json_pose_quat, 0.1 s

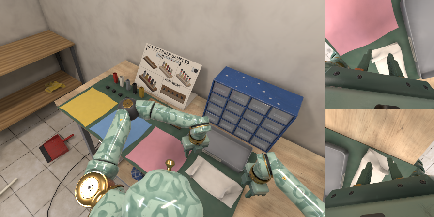R 487 -164 100, 0 0 -100, -79 -61 0, 41. L 484 100 102, 0 0 -100, 78 -62 0, 41. Base. Camera 9 -47 884, 57 39 -72, 61 -79 5
{"right": {"position": [0.487, -0.164, 0.100], "rotation": [0.002, 0.898, -0.439, 0.000], "gripper": 0.041}, "left": {"position": [0.484, 0.100, 0.102], "rotation": [0.000, 0.901, 0.435, 0.000], "gripper": 0.041}, "base": [0.000, 0.000, 0.000]}

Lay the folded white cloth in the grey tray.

{"right": {"position": [0.492, -0.165, 0.101], "rotation": [0.003, 0.859, -0.512, 0.000]}, "left": {"position": [0.489, 0.102, 0.103], "rotation": [0.000, 0.861, 0.508, 0.000]}}
